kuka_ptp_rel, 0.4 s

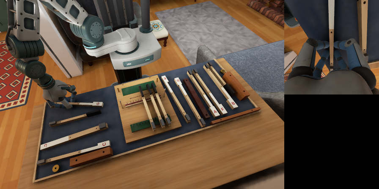R joints 81 -33 20 130 0 29 17, 284 -384 31, 0 0 -100, 42 -91 0, 26, tips 0 -22 157, 22 0 157, 0 23 157, -22 0 157. Torso joints 540. Base. Camera 751 -75 621, -55 11 -83, 29 96 -6

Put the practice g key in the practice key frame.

PTP_REL {A1 -0.02, A2 0.01, A3 0.09, A4 -0.04, A5 0.00, A6 -0.04, A7 0.00}
GRIP(5.2)
SET_thumb({thumb_x 0.0, thumb_y 8.4, thumb_z -3.5})
SET_index({index_x -12.8, index_y 0.0, index_z -6.2})
SET_middle({middle_x 0.0, middle_y -11.7, middle_z -5.5})
SET_ring({ring_x 11.6, ring_y 0.0, ring_z -5.5})
